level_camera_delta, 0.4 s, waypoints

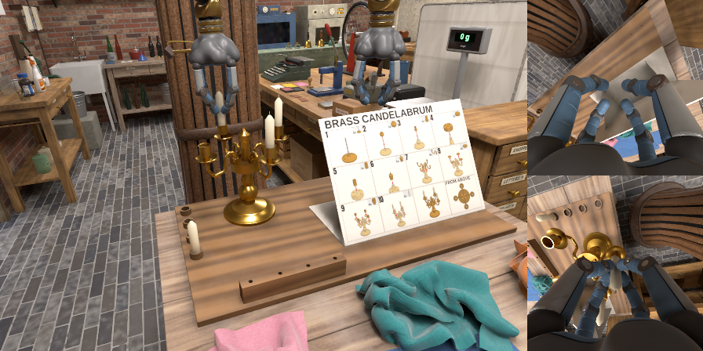R -126 225 884, 2 100 -5, 63 2 78, 14, tips 0 -16 179, 17 0 178, 0 18 179, -17 0 179. L 298 230 939, 0 100 0, 89 0 46, 40, tips 0 30 179, 30 0 179, 0 -30 179, -30 0 179. Base. Camera 515, -2 44 90, 100 4 0

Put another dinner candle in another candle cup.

R501518499501500500486t500508496i490500494m499486492r513501493 L501500500500500500501i500500500m500500500r500500500 B500500500
